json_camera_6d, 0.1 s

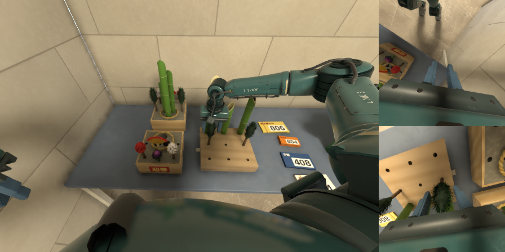R 100 16 642, 0 70 72, -100 -6 5, 56. L -350 138 274, 1 70 72, -93 27 -25, 24. Base. Head -22 46. Camera 638, 0 -70 -72
{"right": {"position": [0.100, 0.016, 0.642], "rotation": [-0.077, 0.713, -0.697, -0.997, -0.059, 0.050], "gripper": 0.056}, "left": {"position": [-0.350, 0.138, 0.274], "rotation": [0.367, 0.667, -0.649, -0.930, 0.267, -0.252], "gripper": 0.024}, "base": [0.000, 0.000, 0.000], "head": [-0.385, 0.801]}

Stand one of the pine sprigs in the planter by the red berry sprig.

{"right": {"position": [0.100, 0.005, 0.631], "rotation": [-0.077, 0.715, -0.695, -0.997, -0.059, 0.050], "gripper": 0.053}, "left": {"position": [-0.349, 0.138, 0.274], "rotation": [0.367, 0.667, -0.649, -0.930, 0.267, -0.252], "gripper": 0.024}, "base": [0.000, 0.000, 0.000], "head": [-0.385, 0.801]}
